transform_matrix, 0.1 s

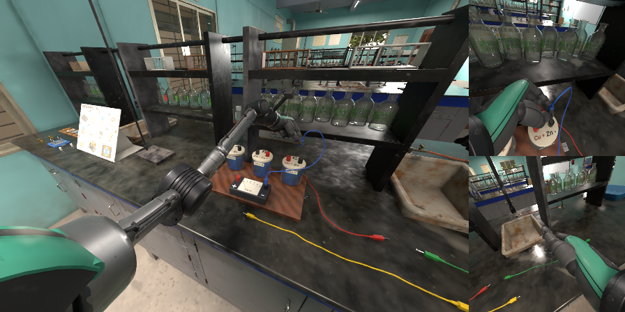R 367 -526 232, 50 51 -70, 71 -70 0, 0, tips 64 96 80, 23 80 105, 4 84 111, -14 78 105, -31 69 91. L 711 45 208, -3 -67 -74, -100 3 1, 0, tips 15 -37 124, 17 -58 125, 7 -45 63, -10 -43 56, -22 -41 51. Base. Head 25 28. Camera 119 38 485, 76 37 -53, 42 -91 -3
right matrix: 0.492 0.713 0.500 0.367 0.500 -0.701 0.508 -0.526 0.713 0.000 -0.702 0.232; gripper: 0.000; thumb: 0.064 0.096 0.080; index: 0.023 0.080 0.105; middle: 0.004 0.084 0.111; ring: -0.014 0.078 0.105; little: -0.031 0.069 0.091
left matrix: -0.016 -0.999 -0.030 0.711 -0.739 0.032 -0.673 0.045 0.674 0.012 -0.739 0.208; gripper: 0.000; thumb: 0.015 -0.037 0.124; index: 0.017 -0.058 0.125; middle: 0.007 -0.045 0.063; ring: -0.010 -0.043 0.056; little: -0.022 -0.041 0.051
base: 0.000 0.000 0.000
head: 0.435 0.487

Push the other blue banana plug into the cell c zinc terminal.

right matrix: 0.492 0.713 0.499 0.366 0.500 -0.701 0.509 -0.526 0.713 -0.001 -0.701 0.232; little: -0.031 0.068 0.091
left matrix: -0.008 -1.000 -0.013 0.723 -0.715 0.015 -0.699 0.052 0.699 0.004 -0.715 0.188; thumb: 0.017 -0.050 0.119; index: 0.019 -0.044 0.120; little: -0.022 -0.041 0.052
